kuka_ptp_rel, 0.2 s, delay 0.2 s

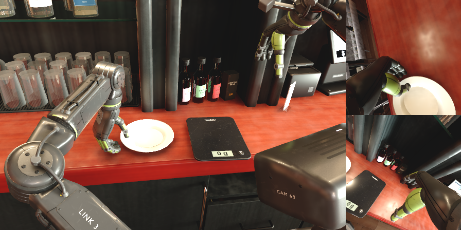R joints 147 18 -98 61 -73 98 -137, 470 -97 1366, 0 0 -100, 100 0 0, 96, tips 15 -12 123, 21 106 124, 4 106 125, -13 107 122, -28 104 102. L joints 132 47 -116 79 112 -105 137, 498 313 1123, 18 -50 -84, 29 -79 54, 25, tips 15 -26 125, 21 -67 125, 4 -67 125, -12 -68 122, -27 -70 109. Torso joints 378. Camera -146 256 1628, 83 -13 -55, -14 -99 3

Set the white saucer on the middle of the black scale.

L: PTP_REL {A1 -0.81, A2 -1.60, A3 0.64, A4 -0.66, A5 0.68, A6 0.34, A7 1.06}
L: GRIP(26.0)
